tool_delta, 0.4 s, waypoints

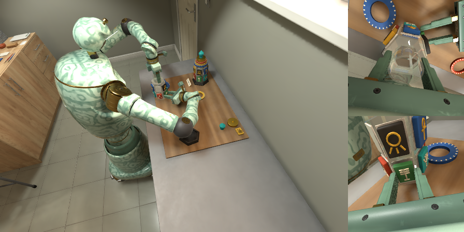R -122 733 772, -80 29 53, 55 0 83, 31. L -172 619 805, 0 100 0, 42 0 -91, 52. Base. Camera 787, -8 78 62, 99 11 0

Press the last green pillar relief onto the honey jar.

R503500510500500500469 L500499504501499500490 B500500500
